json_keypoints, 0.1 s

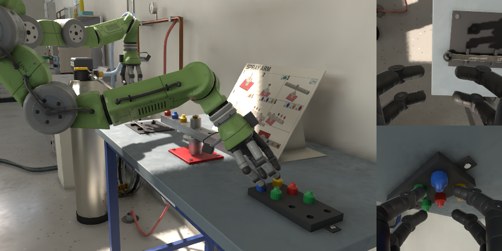R 574 -410 57, 45 -45 -77, 71 71 0, 35, tips 19 -25 147, 18 25 147, -18 25 147, -18 -25 147. L 561 441 159, -1 -1 -100, 2 -100 1, 35, tips 19 25 130, 18 -25 131, -18 -25 130, -18 25 130. Base. Camera 86 -923 328, 47 85 -23, 88 -48 1
{"right": {"points": [519.8, -355.0, 149.1, 555.0, -428.8, 57.1, 593.7, -390.3, 57.2], "thumb": [18.6, -25.4, 146.5], "index": [18.4, 25.3, 146.9], "middle": [-18.4, 25.2, 146.6], "ring": [-18.4, -25.2, 146.5]}, "left": {"points": [562.2, 441.2, 278.5, 561.9, 413.2, 158.7, 561.0, 467.8, 158.4], "thumb": [19.0, 25.4, 130.3], "index": [18.4, -25.2, 130.8], "middle": [-18.4, -24.6, 130.4], "ring": [-18.4, 25.0, 130.5]}, "base": [0.0, 0.0, 0.000]}

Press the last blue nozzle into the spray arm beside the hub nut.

{"right": {"points": [519.5, -354.3, 148.6, 554.7, -428.3, 56.7, 593.5, -389.5, 56.8], "index": [18.4, 25.2, 146.9], "middle": [-18.4, 24.9, 146.7], "ring": [-18.4, -24.9, 147.0]}, "left": {"points": [562.1, 441.1, 278.7, 561.8, 413.2, 158.8, 560.9, 467.4, 158.5], "thumb": [18.9, 25.9, 131.2], "index": [18.4, -25.6, 130.6], "middle": [-18.4, -24.5, 130.3], "ring": [-18.4, 24.5, 130.4]}, "base": [0.2, 0.1, 0.000]}
